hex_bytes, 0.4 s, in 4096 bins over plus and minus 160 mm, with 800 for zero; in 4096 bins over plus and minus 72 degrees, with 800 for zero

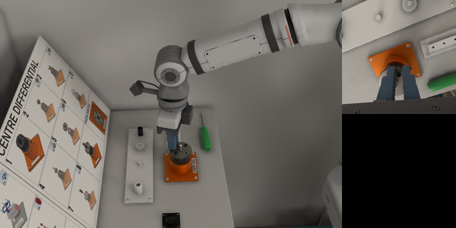R -8 716 724, 0 100 0, 25 0 97, 10. Base. Camera 794, -1 65 76, 100 2 0

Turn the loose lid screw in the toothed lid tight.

7F87D27F78057FE559E80800800800
